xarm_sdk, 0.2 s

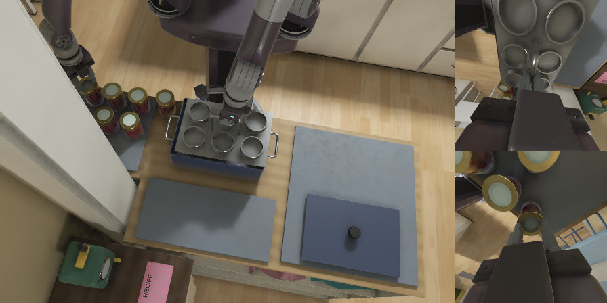R 313 -411 117, -1 0 -100, 84 -55 -1, 39. L 402 46 207, 0 -16 -99, 100 0 0, 9. Base. Camera 869 96 1080, -39 -3 -92, -18 98 4
right.set_servo_cartesian([313.2, -410.6, 116.8, -179.5, 0.1, 56.9])
right.set_gripper_position(351)
left.set_servo_cartesian([401.7, 46.3, 206.6, 180.0, 9.5, 90.2])
left.set_gripper_position(85)
base.move(0.0, 0.0, 0.0)

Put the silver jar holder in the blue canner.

right.set_servo_cartesian([312.9, -410.8, 114.7, -179.8, -0.2, 73.9])
left.set_servo_cartesian([401.6, 46.5, 208.2, 180.0, 9.5, 90.2])
left.set_gripper_position(1)
base.move(0.1, 0.0, 0.0)
